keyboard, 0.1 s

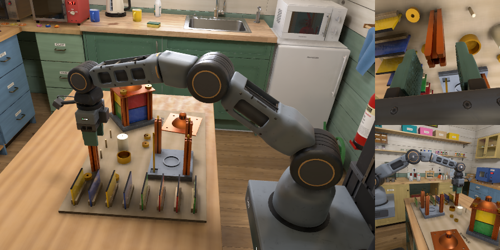R -252 511 759, 0 100 -1, 5 1 100, 45. Base. Camera 649, 3 52 86, 100 -5 0

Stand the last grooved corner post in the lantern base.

> f7
